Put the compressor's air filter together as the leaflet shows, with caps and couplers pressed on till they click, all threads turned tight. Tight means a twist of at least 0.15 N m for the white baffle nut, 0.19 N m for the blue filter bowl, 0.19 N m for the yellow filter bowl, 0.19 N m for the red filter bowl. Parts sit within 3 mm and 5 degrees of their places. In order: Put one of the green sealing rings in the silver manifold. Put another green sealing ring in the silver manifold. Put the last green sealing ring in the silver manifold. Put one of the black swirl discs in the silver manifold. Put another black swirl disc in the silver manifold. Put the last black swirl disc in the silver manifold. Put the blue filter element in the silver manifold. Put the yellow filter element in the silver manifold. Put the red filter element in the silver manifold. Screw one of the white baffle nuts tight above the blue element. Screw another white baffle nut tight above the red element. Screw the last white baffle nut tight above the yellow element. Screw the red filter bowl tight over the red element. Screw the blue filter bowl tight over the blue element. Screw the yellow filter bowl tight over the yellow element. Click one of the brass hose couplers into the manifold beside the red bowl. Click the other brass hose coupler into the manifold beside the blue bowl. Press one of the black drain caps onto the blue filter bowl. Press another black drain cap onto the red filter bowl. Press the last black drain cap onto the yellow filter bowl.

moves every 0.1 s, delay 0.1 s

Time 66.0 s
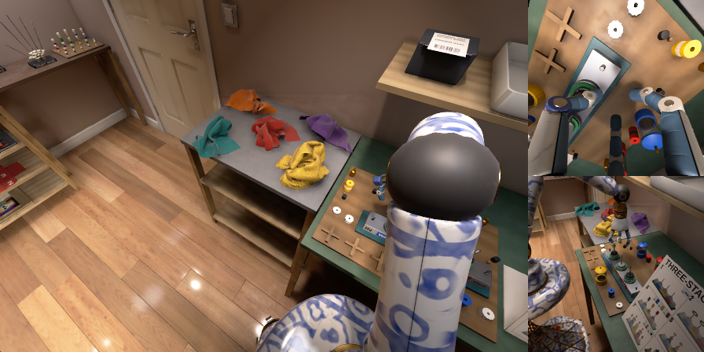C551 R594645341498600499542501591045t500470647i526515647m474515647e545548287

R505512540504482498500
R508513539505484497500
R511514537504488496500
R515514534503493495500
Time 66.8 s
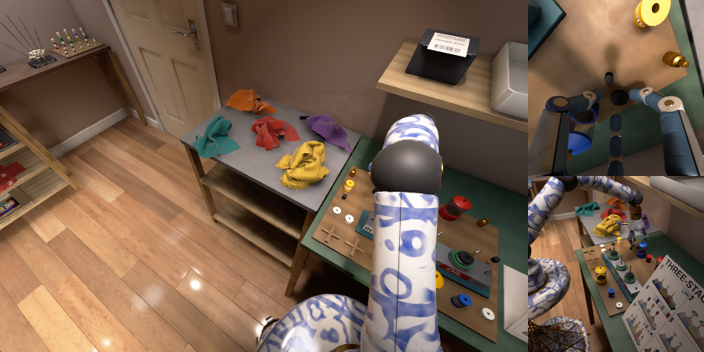C551 R604655371509599506516492598045t500470647i526515647m474515647e553567305

R508499508501505498500
hold
hold
hold
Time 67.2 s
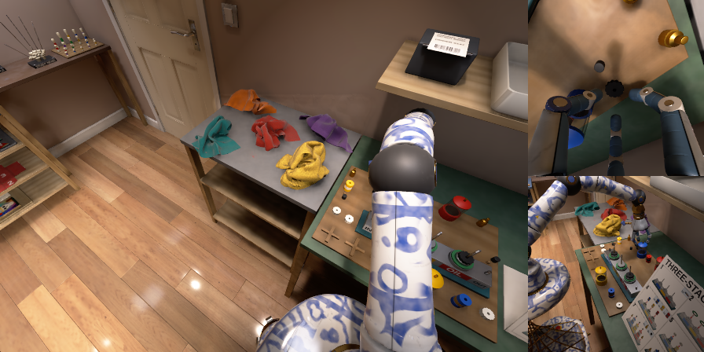C551 R607655374511599507522491597045t500470647i526515647m474515647e554571307

hold
R501509499498500503500
R501519499496500507500
R501521500496500508500
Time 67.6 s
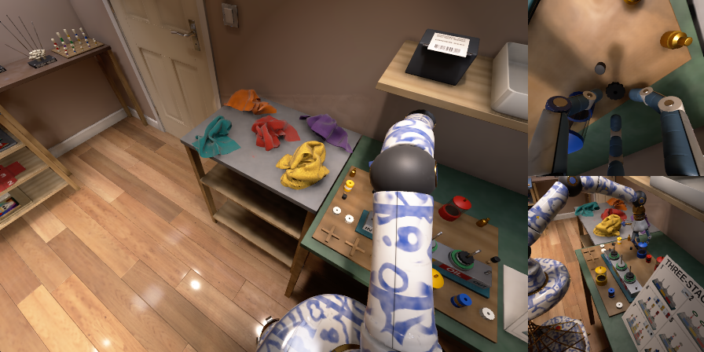C551 R607658374508600505523494597045t500470647i526515647m474515647e555572308

R500516500497500507500
R499510500498500504500
hold
R500504500t500506500i495497500m505497500
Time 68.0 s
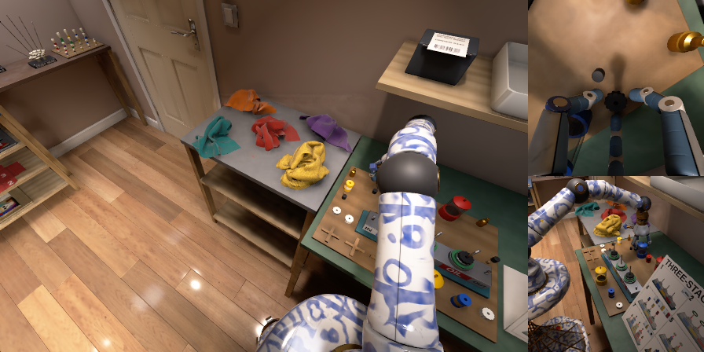C551 R607663374500600500523500597044t500470647i526515647m474515647e561579311

hold
hold
R500504500t500506500i495497500m505497500
Rt500503499i497499499m503499499
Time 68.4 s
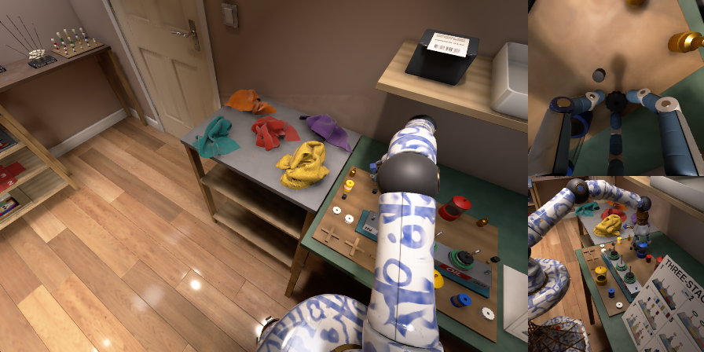C551 R607663374500600500523500597036t500473647i522513647m478513647e562579311

Rt500507497i493496497m507496497
Rt500509497i491495496m508495496
Rt500507498
hold
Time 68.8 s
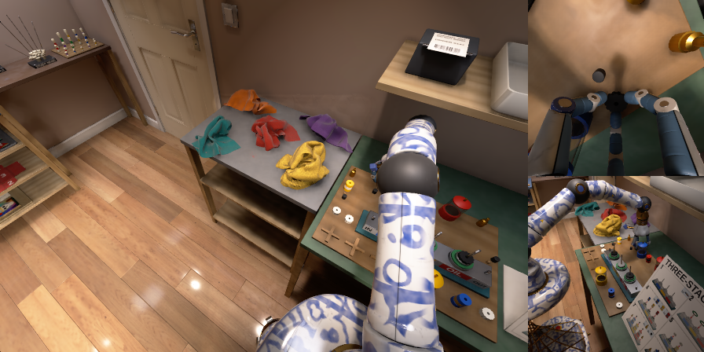C551 R607663374500600500523500597029t500477646i519511646m481511645e562579311

hold
R500498501e497501502
R499493500501499500500
R494486493503493501500m508497497
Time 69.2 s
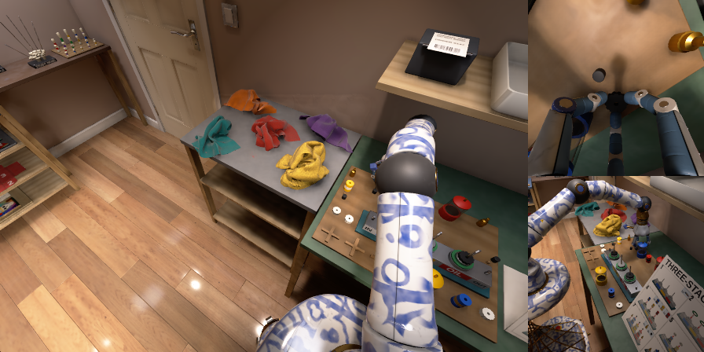C551 R606663374500600500523500597028t500477646i519511646m481510645e561579311

R489481484506486502500
R485478476508482502500
R486476470507482502500
R491474462505486501500
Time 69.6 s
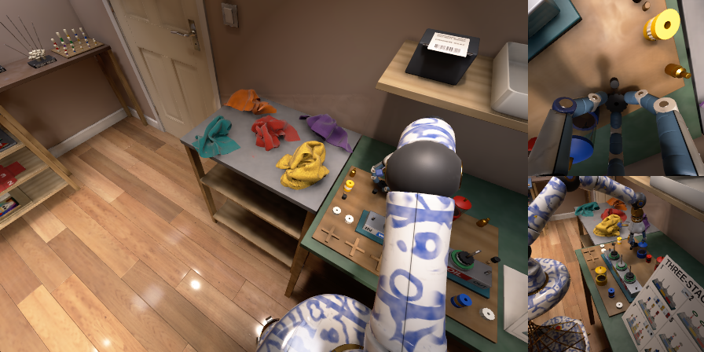C551 R601655366497600509502491600028t500477646i519511646m481511645e557566303

R497472455502492501500
R504471450499499500500
R511472448496505500500
R516474447494511500500e494480471
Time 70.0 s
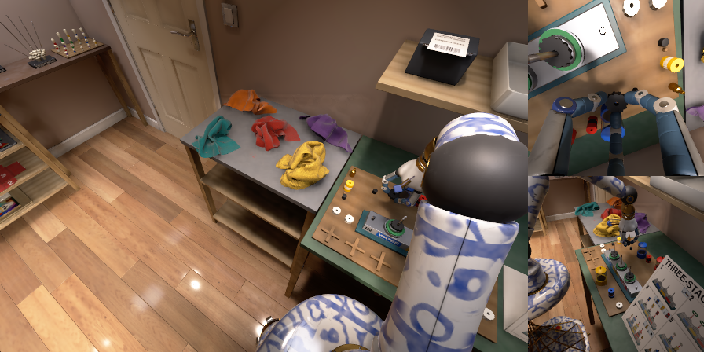C551 R601643346495599512493488599028t500477646i519511646m481511645e555548286

R519477447493514499500e495484475
R520480451493516498500e498487478
R521484455494516498500e499490482
R519491463495514499500
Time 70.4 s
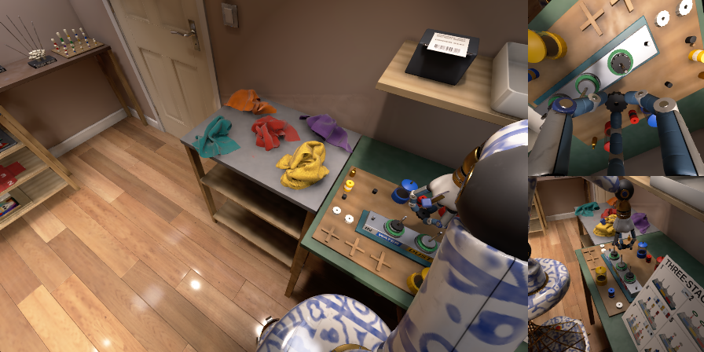C551 R609634324498600505513495599028t500477646i519511646m481511645e554540274

R515496472495512499500
R510499484496508499500
hold
hold
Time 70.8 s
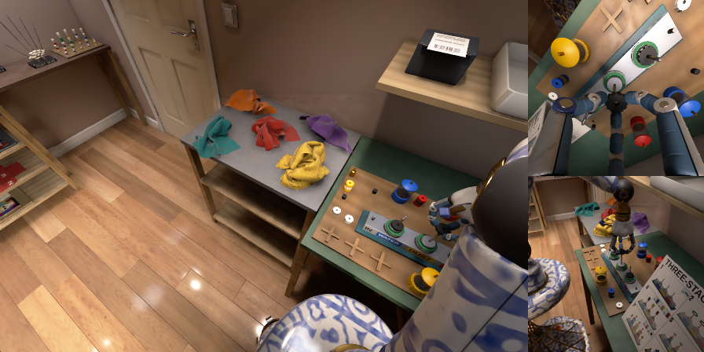C551 R614633313500600500527500596028t500477646i519511646m481511645e554538270

hold
hold
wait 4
R500502498
R500505497
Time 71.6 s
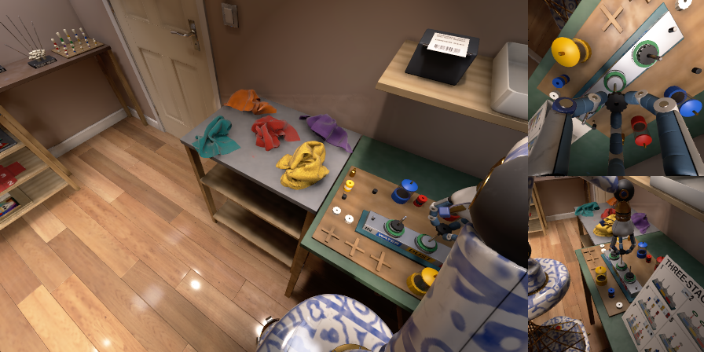C551 R614633313500600500528500596028t500477646i519511646m481511645e554538270

R500507498
R500508499
R500513500
R500518500
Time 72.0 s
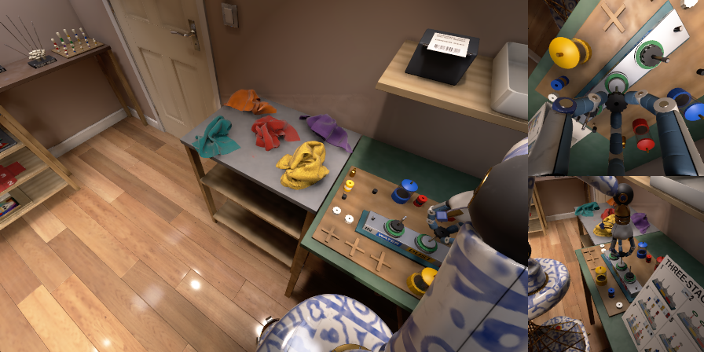C551 R614636313500600500528500596028t500478646i519511646m481511645e554539271

R500523500
R500524499
R500519499
R500512500
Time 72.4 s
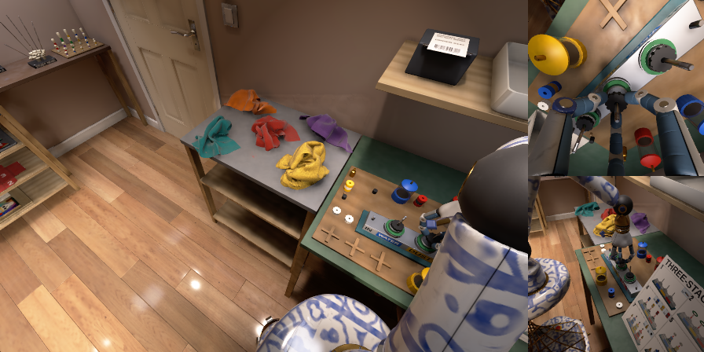C551 R614646313500600499527501596028t500478646i519511646m481511645e556541275

R500506500
R500503500
hold
hold
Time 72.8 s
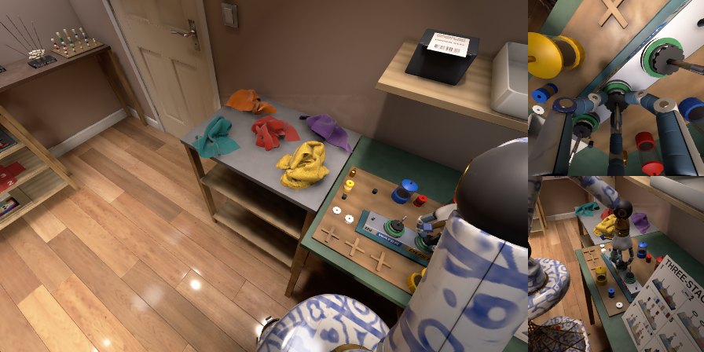C551 R614649313500600500527500596028t500478646i519511646m481511645e557542277

Rt500504499i494497498m505498499
Rt500501499i498499499m502499499
Rt500499500i501500500m499500500
Rt500499500i501501500m499501500
Rt500498500i502501500m499501500
Rt500498500i502501500m498501500
Rt500495500i504502500m496502500
Rm496502500
Rm496502500
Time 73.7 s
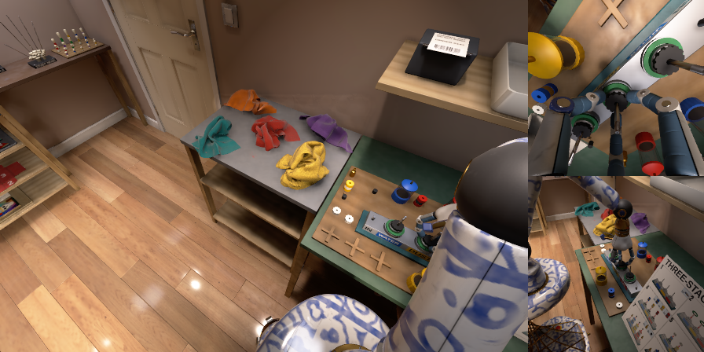C551 R614649313500600500527500596036t500474646i523513646m478513646e557542277

Rt500498500i502501500
hold
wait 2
R500494500
R500487499t500502500i499499500m501499500
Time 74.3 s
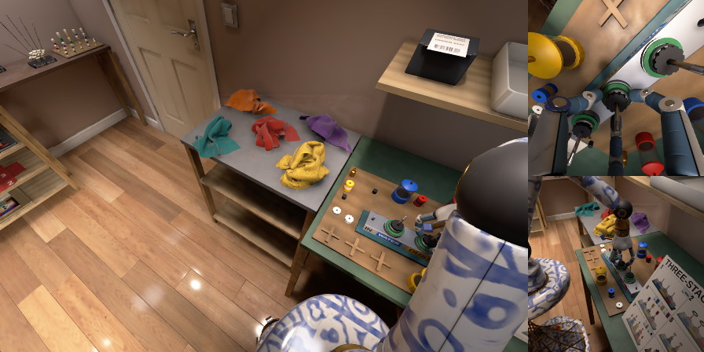C551 R614649313500600500527500596043t500470646i526515646m475515646e557542277

R500474498i498499500m502499500
R502463495t500506498i493496498m507496498
R507463482t500500501i500500501m500500501
R512474468500500500500t500504499i496498499m504498499
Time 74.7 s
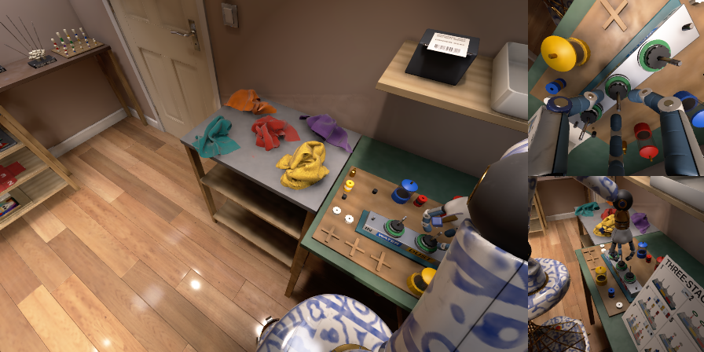C551 R615638311500600500528500596038t500473646i523513646m477513646e555539271

R517499455t500498501i502501501m498501501e503493481
R518524447e508499494
R518538448499501500500t500498501
R516541453
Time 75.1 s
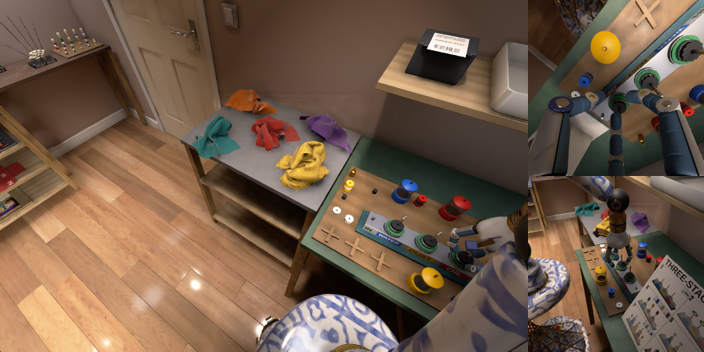C551 R621637293500600501527500596037t500473646i523513646m478513646e557536263

R511531468
R506517483
R502507494
hold
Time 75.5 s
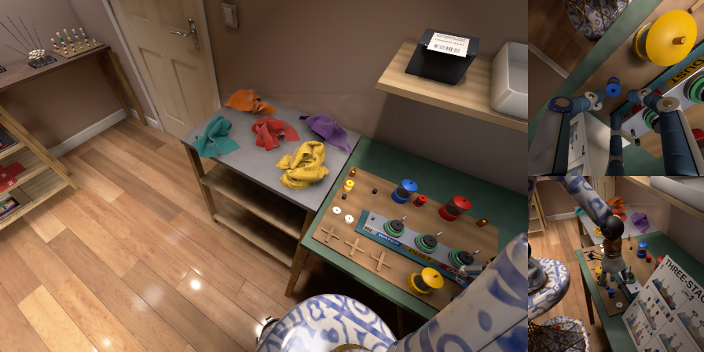C551 R626650279500600500528500596038t500472647i523513646m477513646e564538266

R500500500
hold
hold
hold
R499504500
